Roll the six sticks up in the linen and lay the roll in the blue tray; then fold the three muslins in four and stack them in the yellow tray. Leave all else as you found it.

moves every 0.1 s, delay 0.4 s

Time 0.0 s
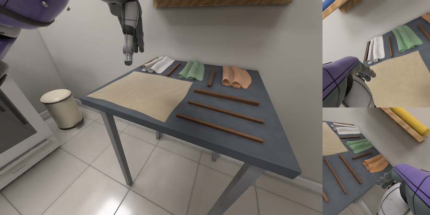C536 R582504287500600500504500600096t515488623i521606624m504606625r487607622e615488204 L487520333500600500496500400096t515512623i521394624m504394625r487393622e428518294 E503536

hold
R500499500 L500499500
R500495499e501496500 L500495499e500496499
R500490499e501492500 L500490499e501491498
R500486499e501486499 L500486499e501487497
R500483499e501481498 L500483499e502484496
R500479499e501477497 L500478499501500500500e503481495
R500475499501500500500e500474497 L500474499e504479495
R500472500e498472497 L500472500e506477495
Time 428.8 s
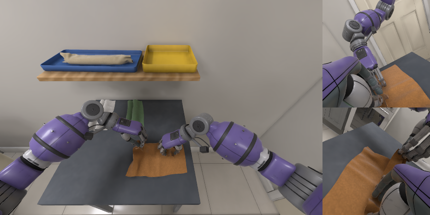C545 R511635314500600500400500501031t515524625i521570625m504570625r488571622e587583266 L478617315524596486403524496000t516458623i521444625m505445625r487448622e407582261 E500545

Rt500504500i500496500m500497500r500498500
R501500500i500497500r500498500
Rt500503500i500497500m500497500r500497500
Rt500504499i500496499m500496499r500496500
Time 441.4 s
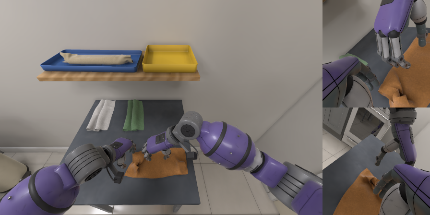C545 R497623304500600500400500500048t515515624i521578625m504578625r487579621e582585268 L468625304501600500471500404048t514485624i521421625m504421625r487421622e404591232 E500545

L500514500
L500511500
L500508500
hold
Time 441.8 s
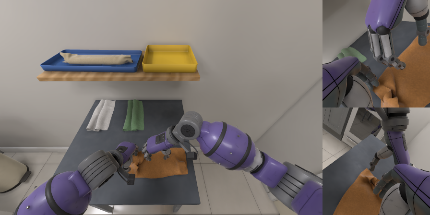C545 R497623304500600500400500500048t515515624i521578625m504578625r487579621e582585268 L470630303500600500480500402049t514485624i521421625m504421625r487421622e409594230 E500545

hold
L499502500500499500500t501501500m500499501r500499500
L499502501500498500500t501503500i500497501m500497501r500497500
L499502501500497500500t501504500m500496501
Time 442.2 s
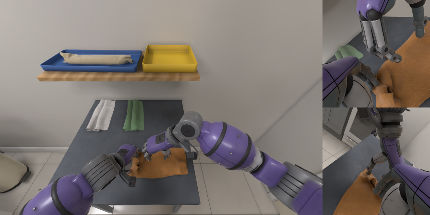C545 R497623304500600500400500500048t515515624i521578625m504578625r487579621e582585268 L470635303500600500479500402049t514485624i521421625m504421625r487421622e409595228 E500545

R500500500 L498502502499495500500i500496500
L498502503499495500500t500505500i500495500m500495500r500497500
L498502503499495500500t500503500r500498500
L498502502499495500500t500503500i500494500m500493500r500497500
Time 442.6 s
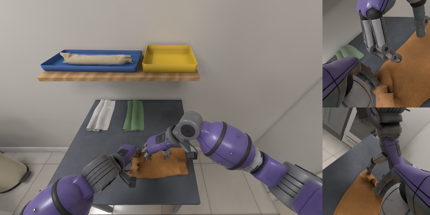C545 R497623304500600500400500500048t515515624i521578625m504578625r487579621e582585268 L470635303500600501481501402050t515486624i521421625m504421625r487420622e410595228 E500545

L498502502499495500500t500502500i499494500r500497500
L498502503499495501500t500503500i499493500m501494500r500496500
L498502503499495501500t500504500i499494499m501495500r500497500
L498502503499494500500t500504500i500494499m500495500r500497500
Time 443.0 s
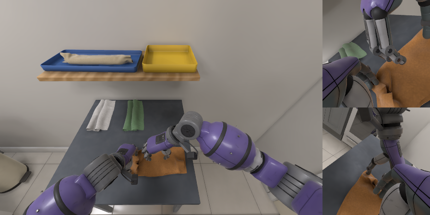C545 R497623304500600500400500500048t515515624i521578625m504578625r487579621e582585268 L470635304500600501487501401059t515490624i521417626m504416625r487416622e412596228 E500545

L498502502499494500500t500504500i500494499m500494500r500496500
L498502502499495500500t500503500
L498502502500495500500t500503500m500496500r500497500
L498501502499496500500
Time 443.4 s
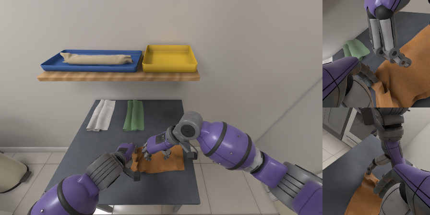C545 R497623304500600500400500500048t515515624i521578625m504578625r487579621e582585268 L469635305500600501494501400068t515493624i521410625m505410625r487413622e414598228 E500545

L498501502499497501500i500500501m499499501
Li500501501m499501501
Lt500499500i500503501m499500501r500501500
Lt500494500i500506500m500502500r500504500
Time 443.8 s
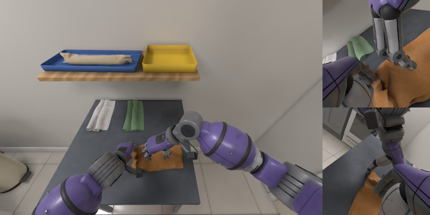C545 R497623304500600500400500500048t515515624i521578625m504578625r487579621e582585268 L468635306500600501502501400078t515497624i521405625m505405625r487409622e416599227 E500545

Lt500487500i500509500m500504500
Lt501483500i500511501m500506500
Li500510500m500507500r500504500
L500502499t500495499m500506500r500506500
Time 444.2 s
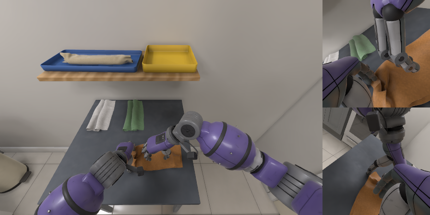C545 R497623304500600500400500500048t515515624i521578625m504578625r487579621e582585268 L468635307500600501504501400079t515498624i521405625m504404625r487408622e417599228 E500545

Li500506499m500506500r500508500
Li500505500m500506500r500508500
Lt500501500r500506500
Lr500504500
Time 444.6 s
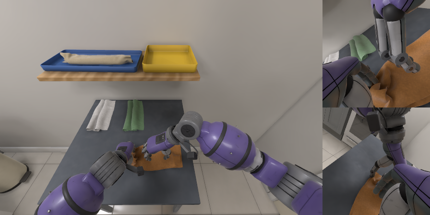C545 R497623304500600500400500500048t515515624i521578625m504578625r487579621e582585268 L468635307500600501504501400055t516482625i521415626m504410625r487412622e417599228 E500545

Lm500502500r500503500
hold
Lt500501500
Lr500501500
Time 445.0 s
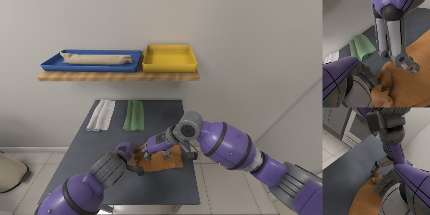C545 R497623304500600500400500500048t515515624i521578625m504578625r487579621e582585268 L468635307500600501504501400048t515481624i520420625m504417625r487422622e417599228 E500545

hold
hold
Lt500501500
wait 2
L500499499
L499495499t500502500i501500500r500497500
L498488501t500505500i501497500m500499500r500493500
L498481502r500492500
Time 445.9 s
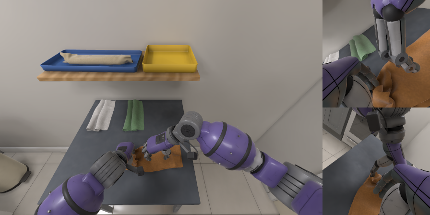C545 R497623304500600500400500500048t515515624i521578625m504578625r487579621e582585268 L468635307500600501504501400049t515483624i520421625m504418625r487425622e417599228 E500545

L498480501r500495500
L499484501
L499491501
L499497500
